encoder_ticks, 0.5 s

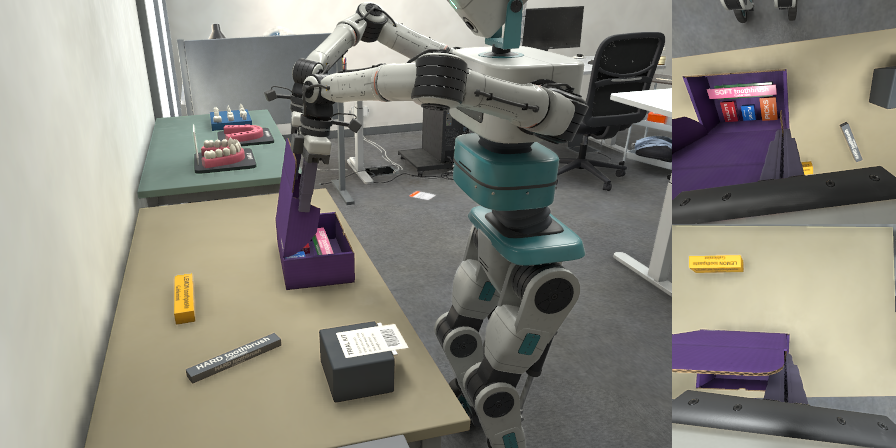R joints 121 21 -127 87 -67 63 59, 554 -126 1006, 19 0 -98, -7 -100 -1, 2. L joints 111 22 -111 85 101 -74 66, 548 98 1006, 19 1 -98, -10 99 -1, 2. Torso joints 386. Base. Camera 640 1265 1482, -13 -90 -41, -99 15 -3
3425,2283,601,3034,1283,2765,2715,2,3307,2294,786,3019,3194,1204,2803,2,386,0,0,2048

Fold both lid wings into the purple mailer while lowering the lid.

3404,2394,616,3400,772,2717,3182,0,3357,2340,681,3378,2821,1310,3222,0,386,0,0,2048
